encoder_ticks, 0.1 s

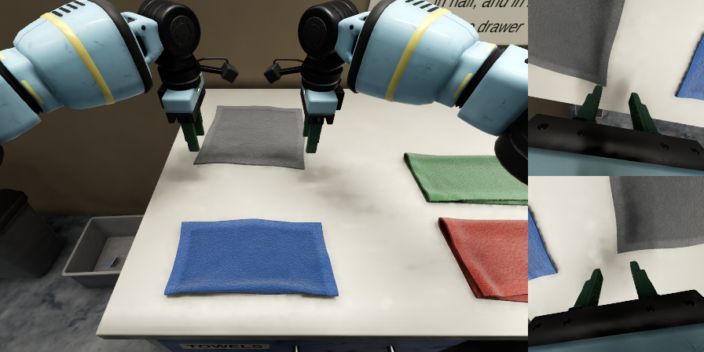R joints 129 12 -91 57 95 -93 -45, 644 -97 896, 0 1 -100, 100 0 0, 45. L joints 127 18 -88 61 92 -95 -48, 647 144 897, 0 0 -100, -100 1 0, 44. Torso joints 316. Base. Head 0 46. Camera 219 0 1219, 70 0 -72, 0 -100 0
3514,2187,1011,2696,3131,988,1536,45,3495,2257,1052,2738,3090,965,1499,44,316,0,0,2048,2048,2570

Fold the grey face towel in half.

3514,2191,1011,2702,3131,989,1539,45,3495,2259,1052,2743,3090,965,1503,44,316,2,1,2048,2048,2570
